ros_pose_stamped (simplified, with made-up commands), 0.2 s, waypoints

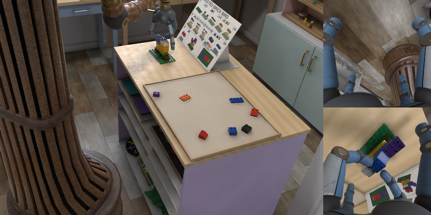R 717 -179 895, 0 0 -100, 81 -59 0, 31, tips 0 -26 163, 116 0 177, 0 24 163, -116 0 177. L 429 493 640, 0 0 -100, 85 -53 0, 195, tips 0 110 179, 110 0 179, 0 -110 179, -110 0 179. Base. Camera -848 -930 1787, 71 33 -62, 46 -89 5
right_pose: {position: {x: 0.7169, y: -0.1793, z: 0.8954}, orientation: {x: -0.890, y: -0.455, z: 0.000, w: 0.001}}
right_gripper: {position: 0.0306}
right_thumb: {thumb_x: 0.0000, thumb_y: -0.0260, thumb_z: 0.1629}
right_index: {index_x: 0.1157, index_y: 0.0000, index_z: 0.1770}
right_middle: {middle_x: -0.0003, middle_y: 0.0242, middle_z: 0.1630}
right_ring: {ring_x: -0.1157, ring_y: 0.0000, ring_z: 0.1766}
left_pose: {position: {x: 0.4289, y: 0.4931, z: 0.6401}, orientation: {x: 0.875, y: 0.484, z: 0.000, w: 0.000}}
left_gripper: {position: 0.1954}
left_thumb: {thumb_x: 0.0000, thumb_y: 0.1097, thumb_z: 0.1789}
left_index: {index_x: 0.1098, index_y: 0.0000, index_z: 0.1788}
left_middle: {middle_x: 0.0000, middle_y: -0.1098, middle_z: 0.1788}
left_ring: {ring_x: -0.1098, ring_y: 0.0000, ring_z: 0.1788}
base: {forward: 0.0000, left: 0.0000, turn_left: 0.000}

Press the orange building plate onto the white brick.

right_pose: {position: {x: 0.7170, y: -0.1793, z: 0.8952}, orientation: {x: -0.890, y: -0.456, z: 0.000, w: 0.002}}
right_gripper: {position: 0.0410}
right_thumb: {thumb_x: 0.0000, thumb_y: -0.0310, thumb_z: 0.1629}
right_index: {index_x: 0.1368, index_y: 0.0000, index_z: 0.1651}
right_middle: {middle_x: -0.0003, middle_y: 0.0303, middle_z: 0.1630}
right_ring: {ring_x: -0.1361, ring_y: 0.0000, ring_z: 0.1652}
left_pose: {position: {x: 0.4290, y: 0.4933, z: 0.6398}, orientation: {x: 0.875, y: 0.484, z: 0.000, w: -0.001}}
base: {forward: 0.0000, left: -0.0001, turn_left: 0.001}
